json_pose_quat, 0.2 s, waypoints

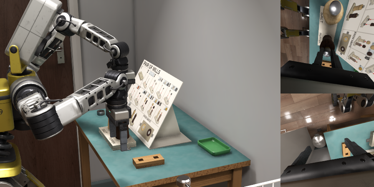R 301 -379 164, 0 0 -100, 0 100 0, 110. L 411 -66 189, 0 0 -100, 100 -6 0, 24. Base. Camera -79 -1690 773, 32 90 -31, 94 -34 -2
{"right": {"position": [0.301, -0.379, 0.164], "rotation": [0.000, 0.000, 1.000, 0.000], "gripper": 0.110}, "left": {"position": [0.411, -0.066, 0.189], "rotation": [0.001, -0.729, -0.685, 0.001], "gripper": 0.024}, "base": [0.000, 0.000, 0.000]}

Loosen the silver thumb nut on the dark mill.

{"left": {"position": [0.411, -0.066, 0.187], "rotation": [0.001, -0.731, -0.682, 0.001], "gripper": 0.037}}
